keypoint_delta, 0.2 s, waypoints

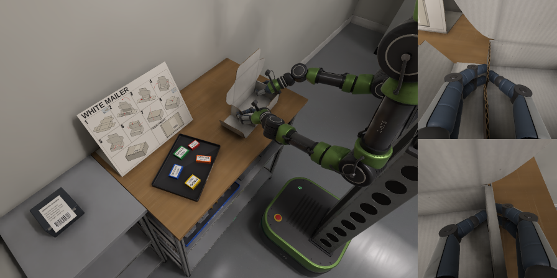R 263 907 1029, -53 69 50, 65 -6 76, 4, tips 0 -8 141, 12 14 145, -12 14 145. L 156 890 838, -68 50 54, 63 0 78, 0, tips 0 7 144, 12 -7 147, -12 -7 146. Base. Camera 929, 1 79 61, 100 -1 0

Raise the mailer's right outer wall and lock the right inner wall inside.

R509500505489495493483497487t500504498i500490497m500492496 L500507499500498502500498502t500476486i500521489m500518491 B501499500
